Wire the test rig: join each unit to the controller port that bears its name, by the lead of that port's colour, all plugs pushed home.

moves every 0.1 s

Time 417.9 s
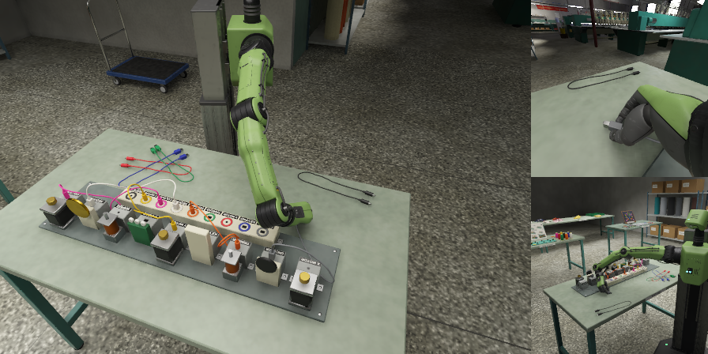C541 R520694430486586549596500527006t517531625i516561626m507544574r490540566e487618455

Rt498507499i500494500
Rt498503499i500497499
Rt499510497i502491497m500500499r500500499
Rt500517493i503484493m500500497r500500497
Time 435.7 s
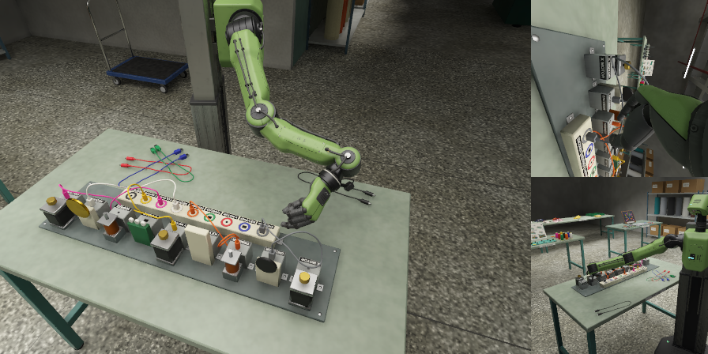C541 R512665402419557513487505401017t515524624i515569625m507543574r490540566e497626465

Rt500496501i500505501
Rt500485502i500517502
Rt500473501i500529500
Rt500469498i500530497
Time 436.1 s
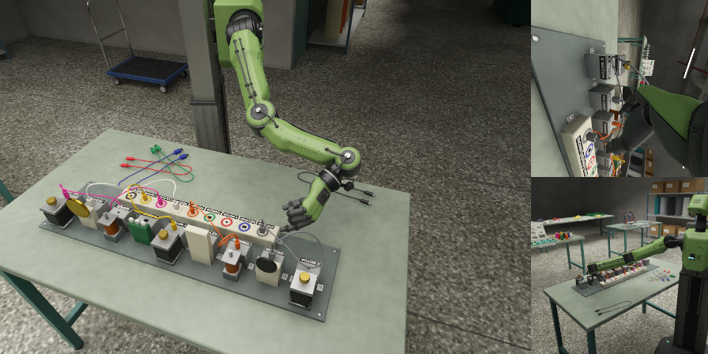C541 R512665403419557514487505401047t515506626i515591627m507543574r490540566e497626465

Rt500476497
hold
hold
hold
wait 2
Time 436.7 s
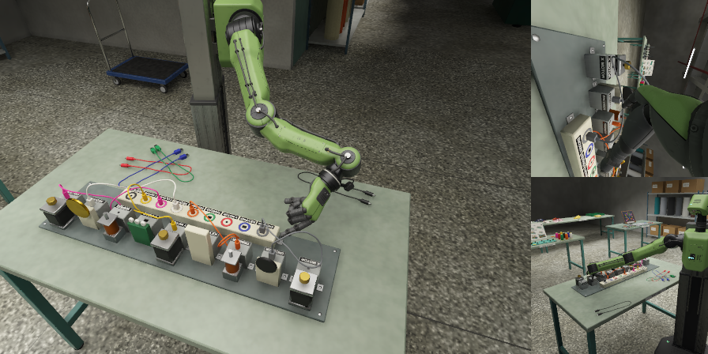C541 R512665403419557514487505401072t515487623i515605624m507543574r490540566e497626465

hold
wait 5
B502500500
B511500500
R500500500 B525500500
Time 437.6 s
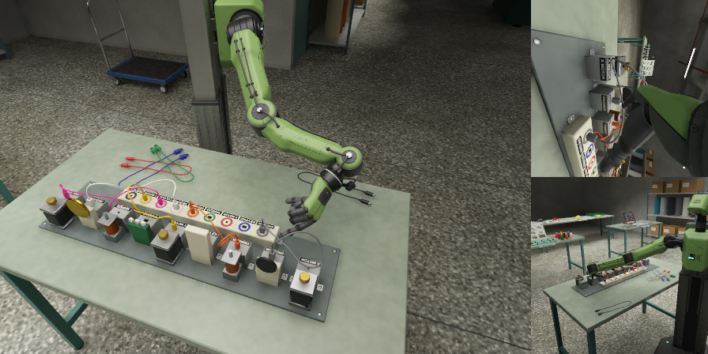C541 R514665402419557514487505401072t515488623i515605624m507543574r490540566e498626465

B540500500
B550500501
B556500501
B556500501
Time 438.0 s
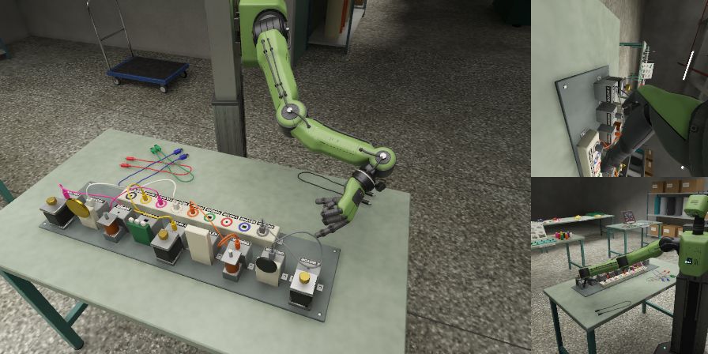C541 R537665402419556513487505401072t515487623i515605624m507543574r490540566e519626465

B550500500
B540500500
B526500500
hold
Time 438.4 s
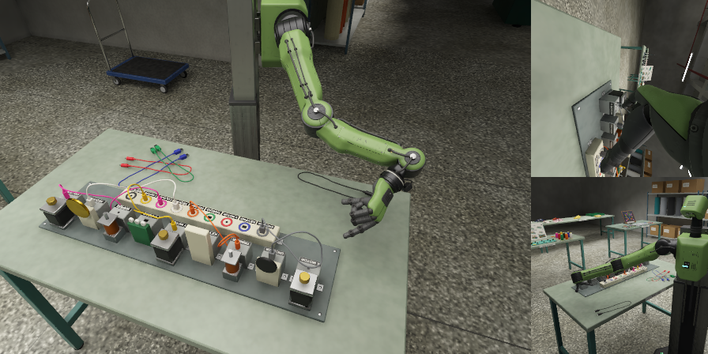C541 R553665402418556513487505401072t515487623i515605624m507543574r490540566e537626464

hold
hold
hold
hold
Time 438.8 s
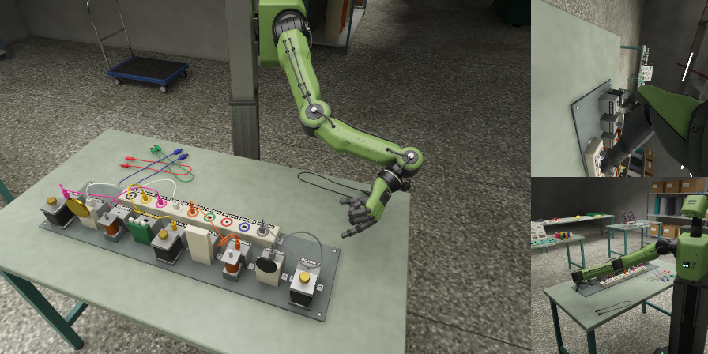C541 R552665402419557513487505401072t515487623i515605624m507543574r490540566e536626464

hold
hold
hold
R509504506495498497500t500509502i500491502
